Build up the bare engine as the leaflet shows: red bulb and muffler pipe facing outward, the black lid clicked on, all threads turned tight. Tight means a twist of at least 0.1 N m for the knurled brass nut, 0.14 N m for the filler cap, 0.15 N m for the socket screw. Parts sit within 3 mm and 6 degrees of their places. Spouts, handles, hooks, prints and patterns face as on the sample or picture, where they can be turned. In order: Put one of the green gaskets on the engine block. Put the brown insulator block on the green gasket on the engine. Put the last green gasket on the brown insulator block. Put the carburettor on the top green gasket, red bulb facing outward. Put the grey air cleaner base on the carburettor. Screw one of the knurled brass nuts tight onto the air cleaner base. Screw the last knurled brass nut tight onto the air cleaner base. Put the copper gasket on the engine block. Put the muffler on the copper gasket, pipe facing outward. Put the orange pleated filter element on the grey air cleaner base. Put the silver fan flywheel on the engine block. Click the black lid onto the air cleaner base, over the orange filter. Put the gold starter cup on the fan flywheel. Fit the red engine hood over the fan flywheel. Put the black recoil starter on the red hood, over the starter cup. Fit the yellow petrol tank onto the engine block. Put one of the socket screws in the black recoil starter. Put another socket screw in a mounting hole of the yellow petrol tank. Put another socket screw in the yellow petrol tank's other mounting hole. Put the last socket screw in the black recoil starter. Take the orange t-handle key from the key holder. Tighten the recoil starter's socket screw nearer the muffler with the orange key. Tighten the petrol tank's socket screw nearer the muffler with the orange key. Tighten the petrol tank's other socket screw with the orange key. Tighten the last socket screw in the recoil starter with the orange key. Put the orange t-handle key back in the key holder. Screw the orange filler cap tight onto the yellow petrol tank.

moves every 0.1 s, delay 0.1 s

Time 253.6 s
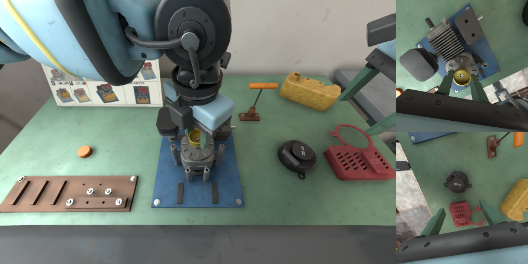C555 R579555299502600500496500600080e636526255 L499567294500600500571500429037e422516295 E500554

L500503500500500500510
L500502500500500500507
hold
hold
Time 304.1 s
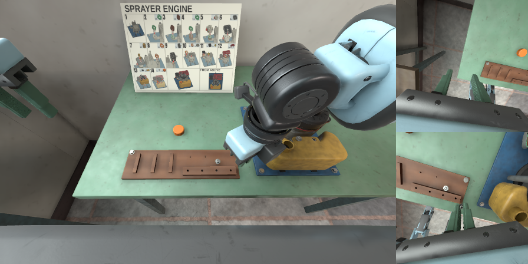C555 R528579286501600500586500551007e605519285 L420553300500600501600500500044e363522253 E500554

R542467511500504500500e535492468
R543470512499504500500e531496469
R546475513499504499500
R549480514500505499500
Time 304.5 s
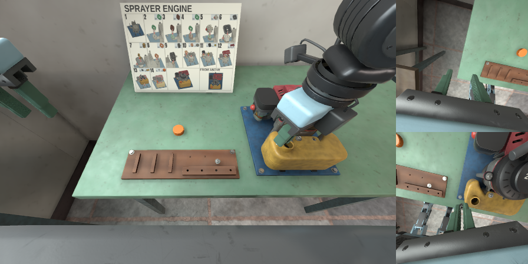C555 R546565291500600500589500545007e621516271 L420553300500600501600500500044e363522253 E500554

R551486513500505499500
R549494513500505499500
R535516510
R519536506500502499500
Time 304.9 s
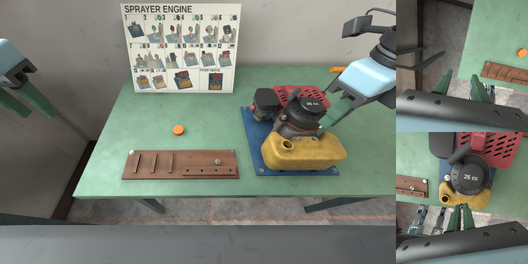C555 R568558297501600499592500539007e632520258 L420553300500600501600500500044e363522253 E500554

R507536503e507512493
R502524501
R500511500501500500500
hold
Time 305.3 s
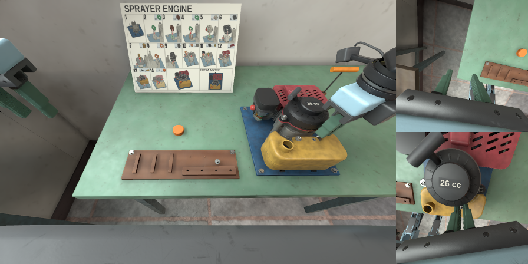C555 R573571298501600499593499537007e635525255 L420553300500600501600500500044e363522253 E500554

hold
hold
R499501500
R499502500
R500504500
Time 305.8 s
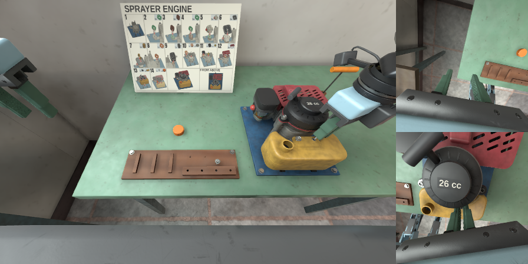C555 R573572298501600500593499537007e636526255 L420553300500600501600500500044e363522253 E500554

R500505500
R500505500
R500504500
R500505500
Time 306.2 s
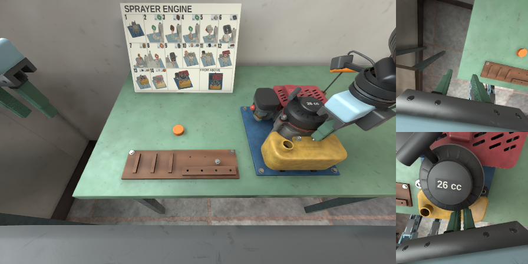C555 R573574298501600500593499537007e636527255 L420553300500600501600500500044e363522253 E500554

R500505500
R500504500
hold
R500500500
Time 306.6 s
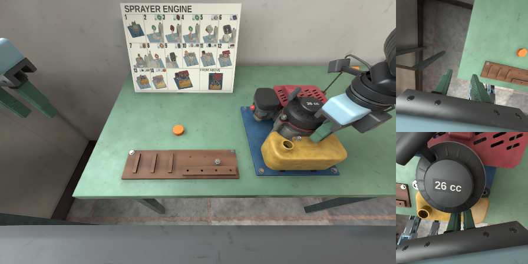C555 R573576298501600500593499537007e636527255 L420553300500600501600500500044e363522253 E500554

hold
hold
hold
hold
hold
R500500500500500500507
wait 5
R500489500
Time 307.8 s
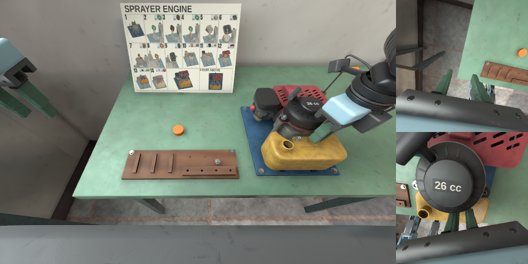C555 R573576298501600500593499537014e636527255 L420553300500600501600500500044e363522253 E500554

R499477500
R497464499500499500500
R492459499500496500500
R478471497500491500500
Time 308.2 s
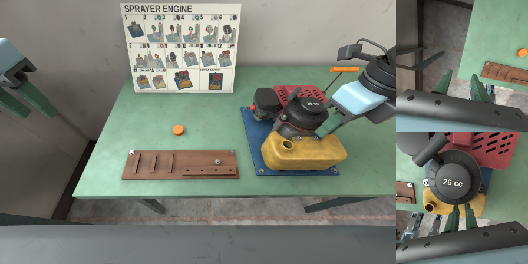C555 R572567298501600500593499538014e635524255 L420553300500600501600500500044e363522253 E500554

R465489495499485500500e483485522
R459504495500483500500
R458513495500483500505
R458519495500482500500
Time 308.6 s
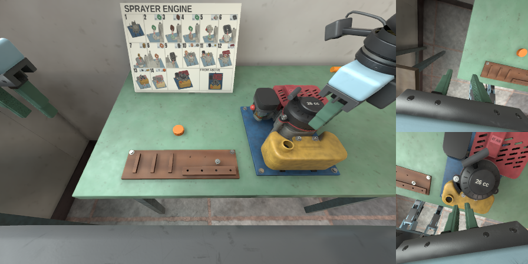C555 R559560297501600500584499555014e628518264 L420553300500600501600500500044e363521253 E500554

R459522495500482500500
R459525494500483500500e472502528
R458526494500483501500e470503527
R458526495500482501500
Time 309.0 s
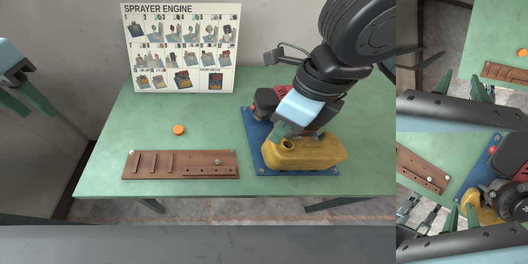C555 R541569294502600500566499575019e616519277 L420553300500600501600500500044e363521253 E500554

R459526495500483500500
R459526494500483500500
R461526494500483500500
R471520496500488500500
